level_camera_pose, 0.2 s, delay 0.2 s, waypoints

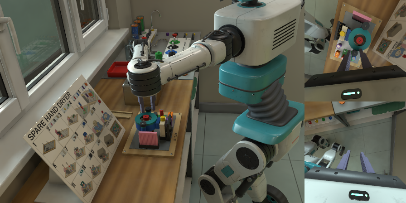R 402 553 1599, 0 100 0, 50 0 87, 40. L -68 652 1088, 0 100 0, -95 0 -32, 34. Base. Camera 764, -4 50 87, 100 8 0
R600638650500600500550500587040 L483663522500600500405500468034 B500500500

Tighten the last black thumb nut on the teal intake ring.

R601638650500600500550500587040 L483663522500600500416500446034
